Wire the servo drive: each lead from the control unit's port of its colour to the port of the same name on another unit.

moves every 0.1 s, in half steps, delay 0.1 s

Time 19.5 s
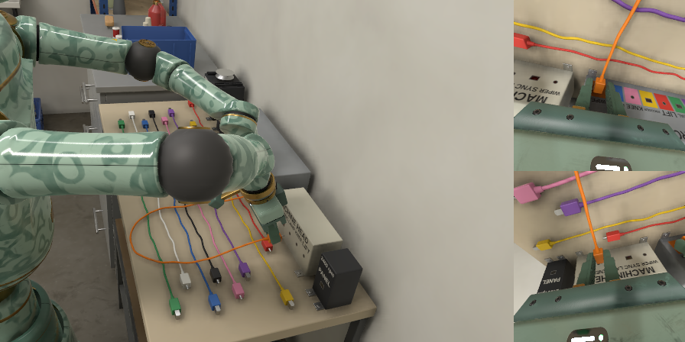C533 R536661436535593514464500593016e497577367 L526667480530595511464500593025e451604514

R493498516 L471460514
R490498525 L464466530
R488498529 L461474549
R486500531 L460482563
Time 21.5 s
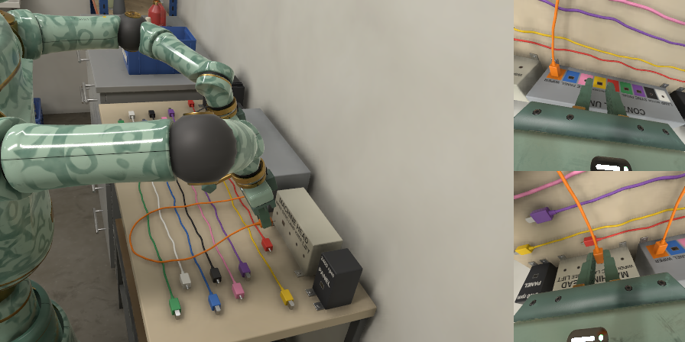C533 R531661448535593514464500593016e498577377 L510655501530595511464500593025e438596539

R487508547498500500500
R491514543
R502518534
R512520523
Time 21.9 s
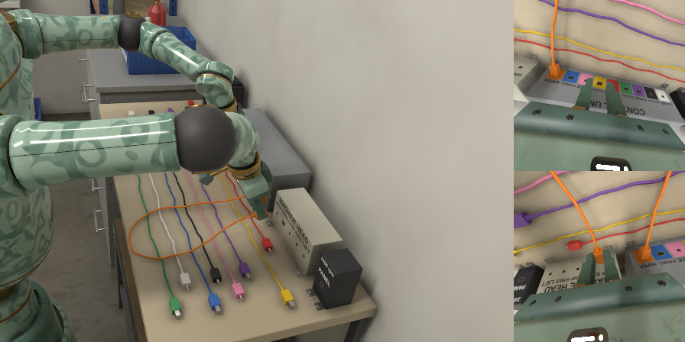C533 R529663458534593513464500593016e498579386 L510656501530595511464500593025e438596539

R517512515
R517504509
R518498507 L498498500
R516498505
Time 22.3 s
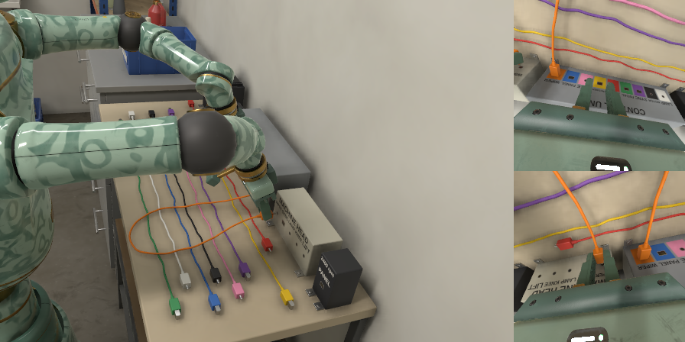C533 R532665461534593513464500593016e498582390 L510655501530595511464500593025e438596539

R518498505502500498500
R524498508502500496500
R529498510
R533498510
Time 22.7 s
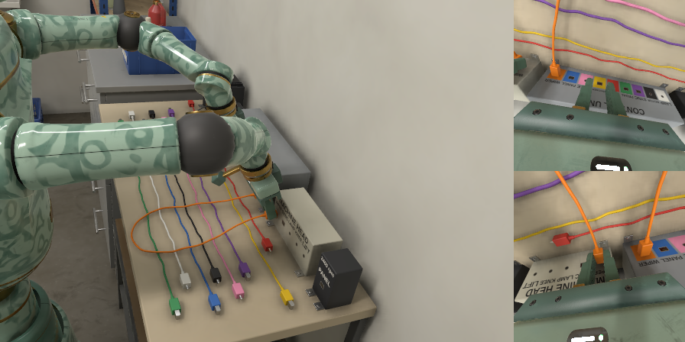C533 R535666462534593513464500593016e498584392 L510655501530595511464500593025e438596540

R529498510503500490500
R528498508505498486500
R518498505505498492500
R510498501502498496500
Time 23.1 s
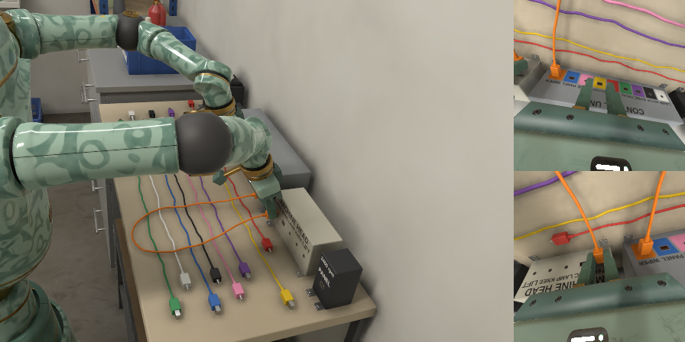C533 R535665462534593513464500593016e497584392 L509655500530595511464500593025e438596539

R508498501
R508498503500500498500
R508498503
hold
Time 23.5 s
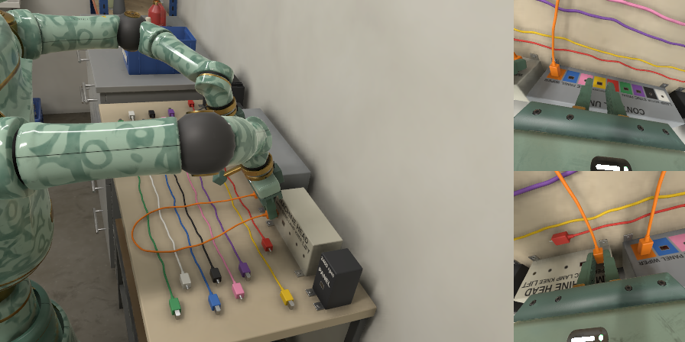C533 R535665462534593513464500593016e498584392 L510655501530595511464500593025e438596540

hold
R502498500
R496496498
R494496498500500500500
hold
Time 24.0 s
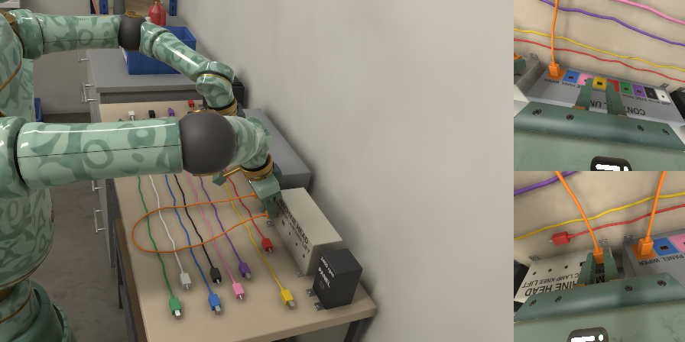C533 R535665462535593513464500593016e498583392 L510656501530595511464500593025e438596540

hold
hold
R494496498500500500510
hold
hold
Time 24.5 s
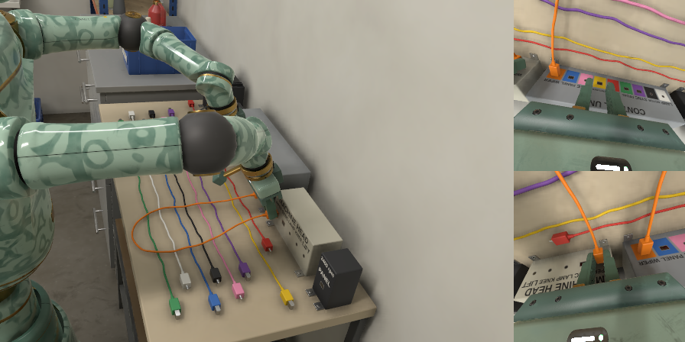C533 R535665462534593513464500593018e498583392 L510656501530595511464500593025e438596540

hold
R498498500
R494484498
R490470495500502500500 L496496504500498500500
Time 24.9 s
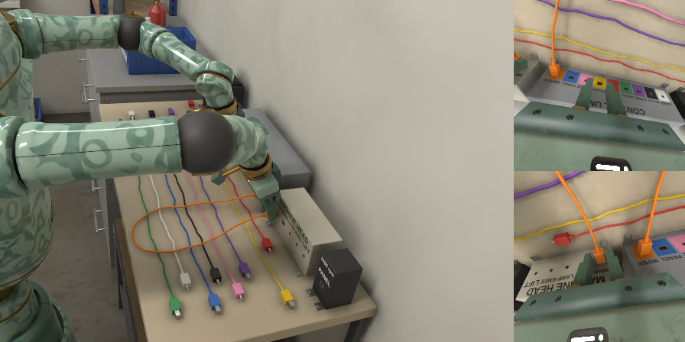C533 R535665462534593513464500593026e498583391 L510655501530595511464500593025e438596540

R488472493502510500500 L484486525498488498500
R487480491504522500500 L471478550496476496500
R489486489504530500500 L463478574496468494500
R489488489504534498500 L460482585496464494500
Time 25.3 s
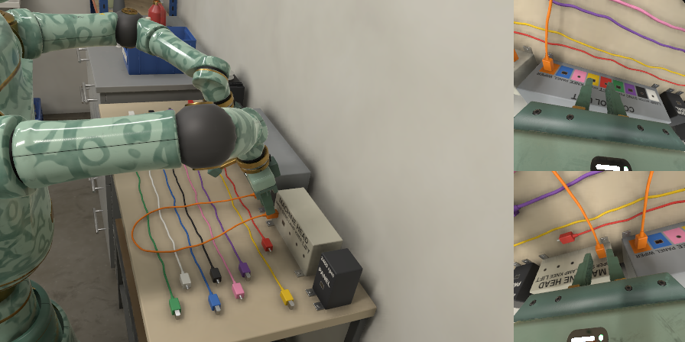C533 R532660460535593512472498596026e497579390 L507653506530595513456502590025e434595544

R491490485504538498500 L462486590496464494500
R493490485504538500500 L464490592498464494500e443504544
R495490484506538500500 L464492594498462494500
R495492482506536498500 L464496594496462494500
